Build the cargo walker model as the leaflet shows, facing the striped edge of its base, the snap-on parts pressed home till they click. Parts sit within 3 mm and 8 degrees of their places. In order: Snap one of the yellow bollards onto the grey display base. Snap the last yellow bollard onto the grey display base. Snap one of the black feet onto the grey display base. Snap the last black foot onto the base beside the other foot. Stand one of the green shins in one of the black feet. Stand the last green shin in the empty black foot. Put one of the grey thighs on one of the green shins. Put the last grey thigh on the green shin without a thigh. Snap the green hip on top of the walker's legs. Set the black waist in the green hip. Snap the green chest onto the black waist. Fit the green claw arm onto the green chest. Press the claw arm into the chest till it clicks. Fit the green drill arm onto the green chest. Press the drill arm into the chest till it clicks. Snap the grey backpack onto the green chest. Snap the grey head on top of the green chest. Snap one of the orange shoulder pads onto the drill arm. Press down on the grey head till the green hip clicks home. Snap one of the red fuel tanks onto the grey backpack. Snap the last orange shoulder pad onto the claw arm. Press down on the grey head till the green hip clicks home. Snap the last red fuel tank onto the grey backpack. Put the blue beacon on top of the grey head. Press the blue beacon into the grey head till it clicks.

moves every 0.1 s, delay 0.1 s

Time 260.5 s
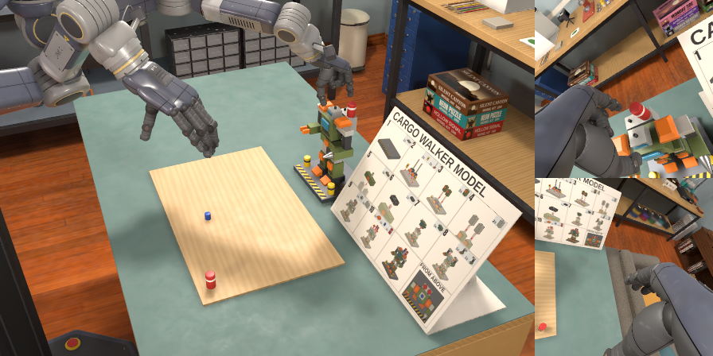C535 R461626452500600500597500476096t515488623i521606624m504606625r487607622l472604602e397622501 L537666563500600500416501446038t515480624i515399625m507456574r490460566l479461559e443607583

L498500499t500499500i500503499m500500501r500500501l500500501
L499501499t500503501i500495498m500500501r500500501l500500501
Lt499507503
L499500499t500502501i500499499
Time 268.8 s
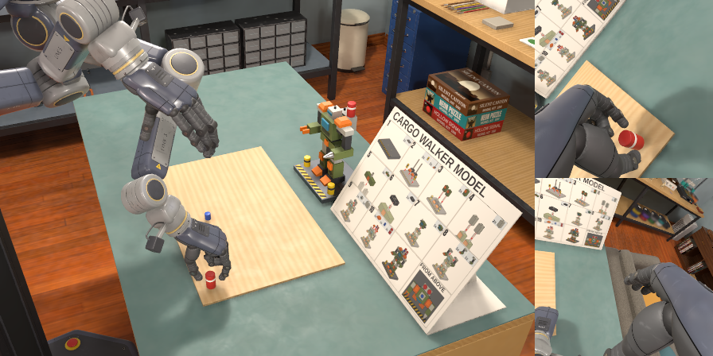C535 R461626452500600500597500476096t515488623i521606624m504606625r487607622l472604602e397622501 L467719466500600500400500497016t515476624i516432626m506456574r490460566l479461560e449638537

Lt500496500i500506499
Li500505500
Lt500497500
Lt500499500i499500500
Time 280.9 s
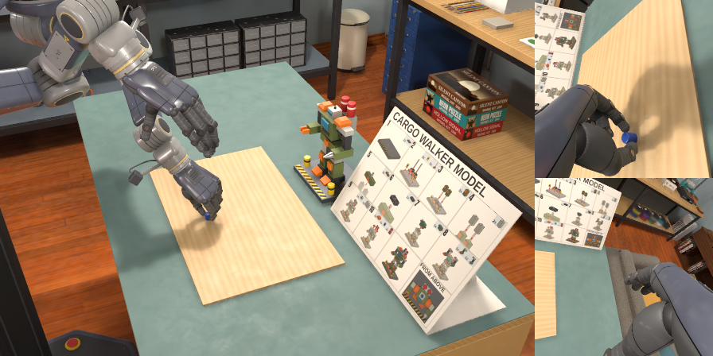C535 R461626452500600500597500476096t515488623i521606624m504606625r487607622l472604602e397622501 L460723522516597520422500562004t516467623i516438624m506457572r490460564l479461557e407650599

Lt499509502i498493502m500500502r500500502l500500502
Lt500497500i500503500m500500501
Lt500493500i500506500
Lt500492500i501507500
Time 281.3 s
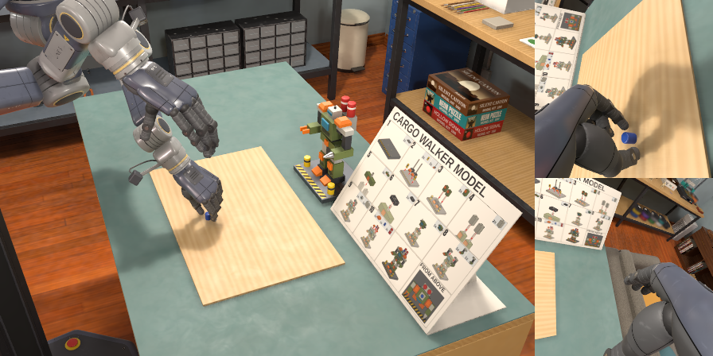C535 R461626452500600500597500476096t515488623i521606624m504606625r487607622l472604602e397622501 L460723522516597520422500562009t515470625i515435626m506457574r490460566l479461559e407650599

Lt500494500i501506500
Lt500495500i501506500
Lt500498499i500503499
Lt500494498i500507498m500500499
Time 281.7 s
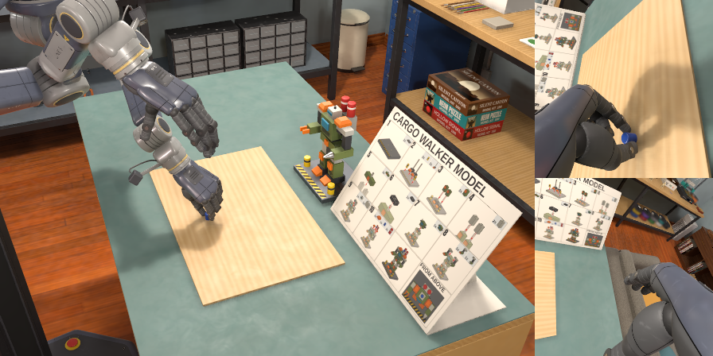C535 R461626452500600500597500476096t515488623i521606624m504606625r487607622l472604602e397622501 L460723522516597520422500562003t515466625i516440626m506457574r490460566l479461559e407650599

Lt501488496i502511496m500500497r500500497l500500498
L499499499t502484495i503514495l501500497
L499495499m500500497r500500497
L499489499i502514495m500500497r500500497l501499497
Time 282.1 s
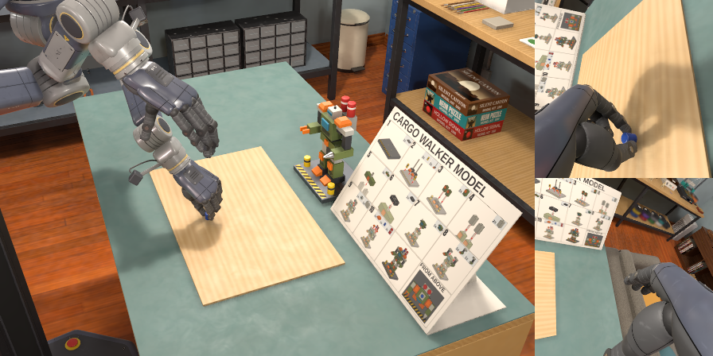C535 R461626452500600500597500476096t515488623i521606624m504606625r487607622l472604602e397622501 L460722522516597520422500562001t515465624i517441626m506457571r490460563l479461557e407650599

L501478501m500500497r500500497
L504466503m500500497r500500497l500500498
L514461507m500500497r500500497l500500498
L524461512500501500500e518461510
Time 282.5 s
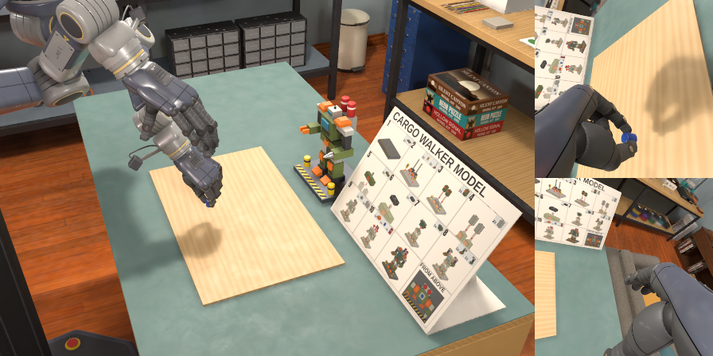C535 R461626452500600500597500476096t515488623i521606624m504606625r487607622l472604602e397622501 L463709524516597520422500562001t515465624i517441626m506457568r490460560l479460554e410642603

L533466517500502500500m500500497r500499497l500499498
L539471521500503500500
L542474523500503500500
L543475523500502500500m500499498r499499499l500499499
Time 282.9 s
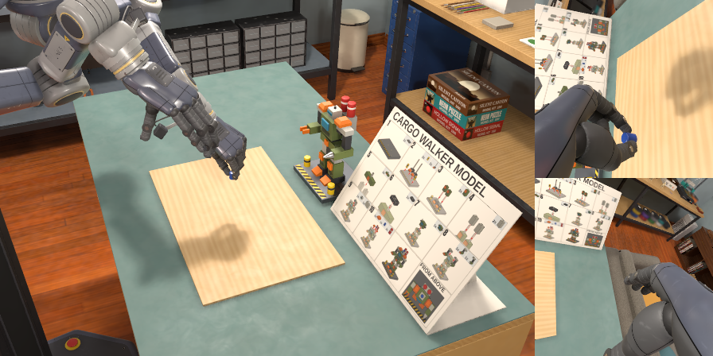C535 R461626452500600500597500476096t515488623i521606624m504606625r487607622l472604602e397622501 L480696533517597520424500565001t515465624i517441626m507457565r491459557l479459552e417621606

L543475523500502500500
L543474523500502500500
L543473522500502499500t503485495m500499499r500498499
L542474522500503499500
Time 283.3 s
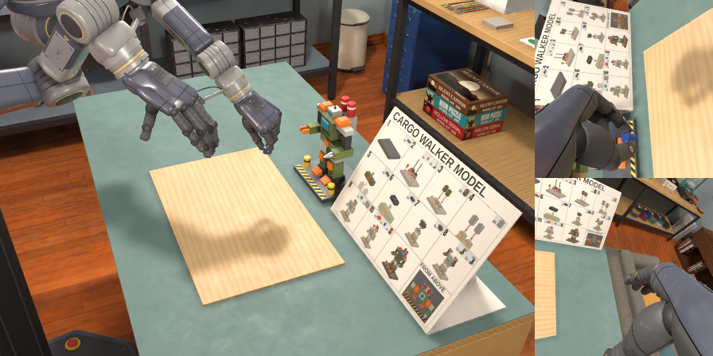C535 R461626452500600500597500476096t515488623i521606624m504606625r487607622l472604602e397622501 L501684543518596520426500568001t515465624i517441626m507455563r490458556l478458551e423604603

L542475523
L542475523499502500500
L542475522499503500500
L542475522500503500500
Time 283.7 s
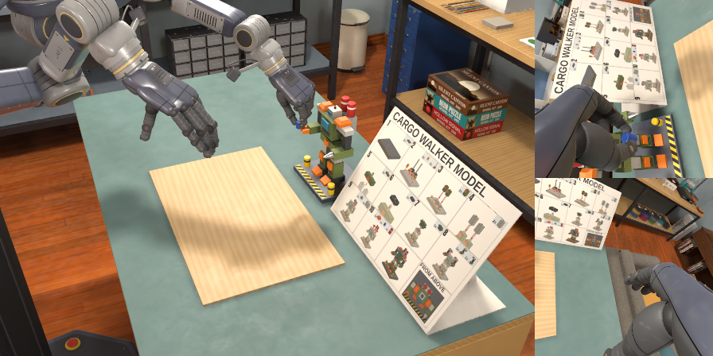C535 R461626452500600500597500476096t515488623i521606624m504606625r487607622l472604602e397622501 L521673554518597518429500570002t516465624i517441626m507455563r490457556l478458551e427606600

L539477521501503500500
L535479519e522503478
L525486514500501499500
L515493508500501499500
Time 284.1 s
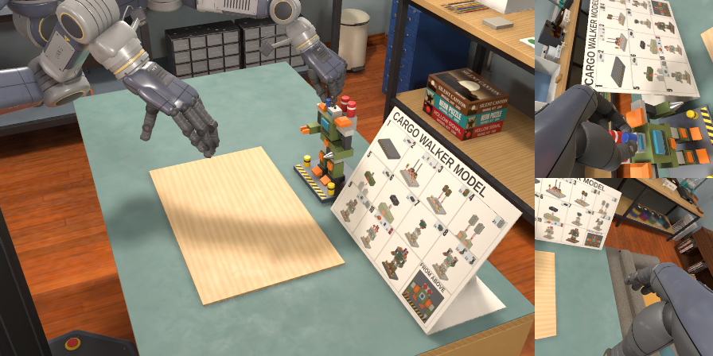C535 R461626452500600500597500476096t515488623i521606624m504606625r487607622l472604602e397622501 L536665562518597517431500573002t516465624i517441626m507455563r490457556l478458551e436609592

L506502504
L501505501501500499500
L499504500
hold
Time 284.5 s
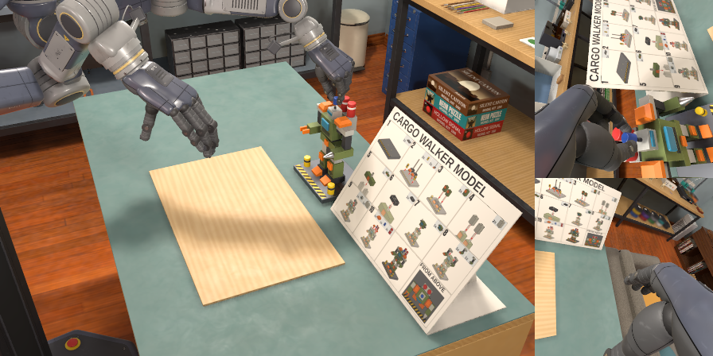C535 R461626452500600500597500476096t515488623i521606624m504606625r487607622l472604602e397622501 L539667563519597518432500573002t516465624i517441626m507455563r490457556l478458551e437610591

L498499499
hold
hold
L497500500498500498500
L496502500496500497500
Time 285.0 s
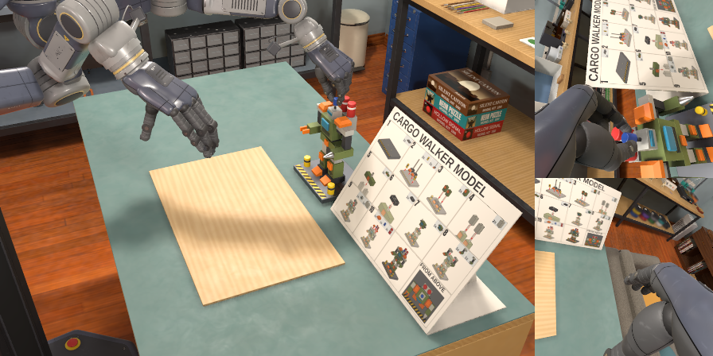C535 R461626452500600500597500476096t515488623i521606624m504606625r487607622l472604602e397622501 L538667563520597517432502573002t516465624i517441626m507455563r490457556l478458551e436611592

L496503500497500498500
L498502499
L499501498
L499502498
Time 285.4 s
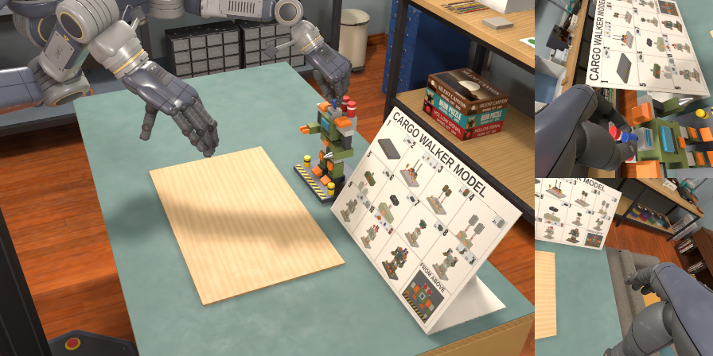C535 R461626452500600500597500476096t515488623i521606624m504606625r487607622l472604602e397622501 L538668563522597514432505573002t516465624i517441626m507455563r490457556l478458551e435613593

L498502499
L498501499
hold
hold
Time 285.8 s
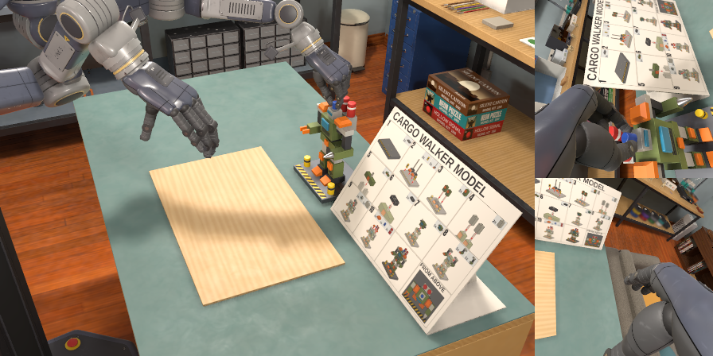C535 R461626452500600500597500476096t515488623i521606624m504606625r487607622l472604602e397622501 L538669563522597514432505573002t516465624i517441626m507455563r490457556l478458551e435614593

L498499499
hold
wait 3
Lt504485495i501514495
hold
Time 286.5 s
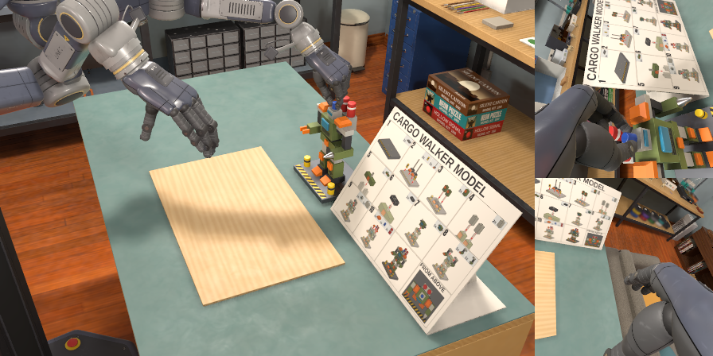C535 R461626452500600500597500476096t515488623i521606624m504606625r487607622l472604602e397622501 L538669563522597514432505573002t516465624i516441626m507455563r490457556l478458551e435614593

hold
L498500499t503476490i504523490m500501501r500501501
L498504498t504465482i507534482
L498507498t504463481i507536480
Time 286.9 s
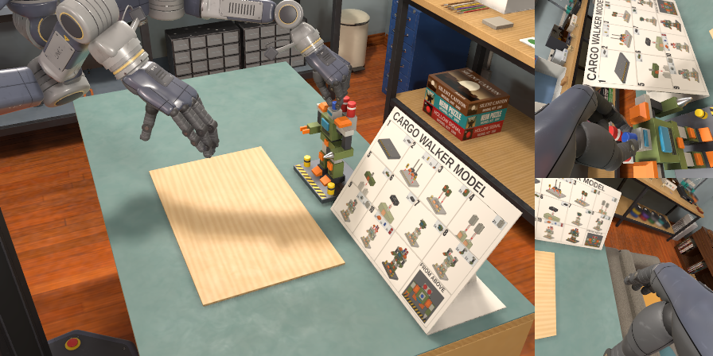C535 R461626452500600500597500476096t515488623i521606624m504606625r487607622l472604602e397622501 L538670563522596514432505573000t517463624i518441626m507456563r490458556l478458551e435614593

L498509499i505537479r500499500
L499511500i507536479m500499499
L499512500
L499512500r499500499
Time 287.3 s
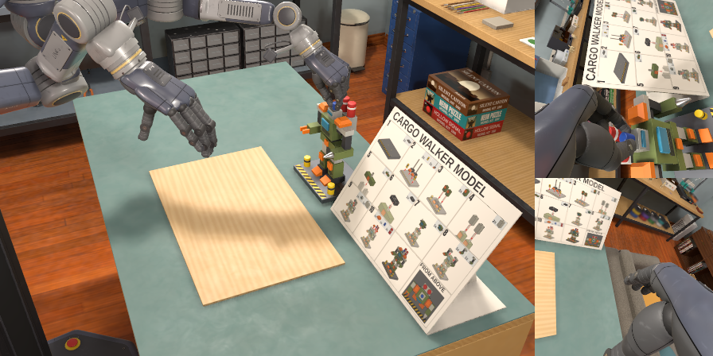C535 R460626452500600500597500476096t515488623i521606624m504606625r487607622l472604602e397622501 L537670563523596514432506573000t515463624i516441625m507455563r490457556l478458551e435615593

L500513500t506465481
L500513500
hold
L501513501
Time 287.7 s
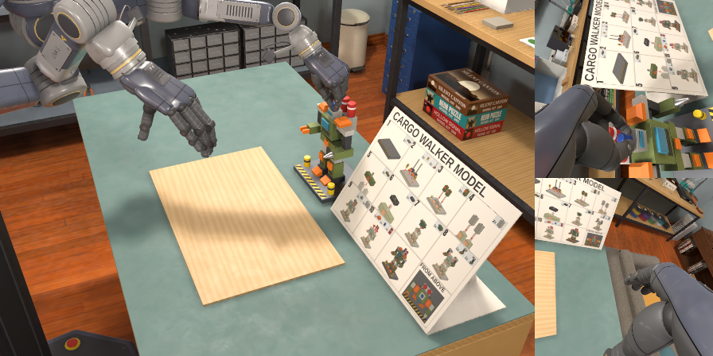C535 R460626452500600500597500476096t515488623i521606624m504606625r487607622l472604602e397622501 L537670563523596514432506573000t513462623i516443625m507455563r489457556l478458551e435615592

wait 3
L501515501
hold
L501516501
L502517501
hold
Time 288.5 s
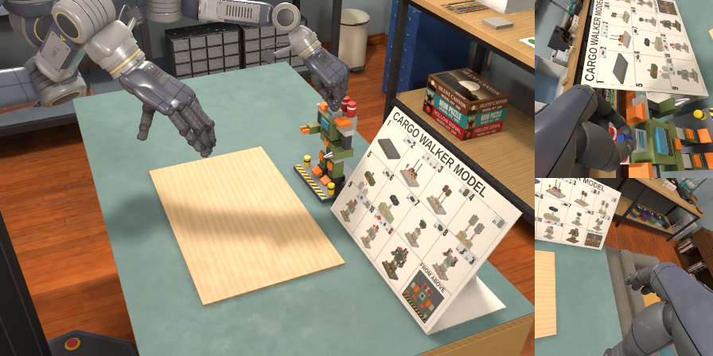C535 R460626452500600500597500476096t515488623i521606624m504606625r487607622l472604602e397622501 L537670562523596514432506573000t513462623i516443625m507455563r489457556l478458551e435616592

hold
hold
L499511501500500501500t503481493i503518492
L497506501500500500500t500499500i500500501
L497505501t500502500i500499500
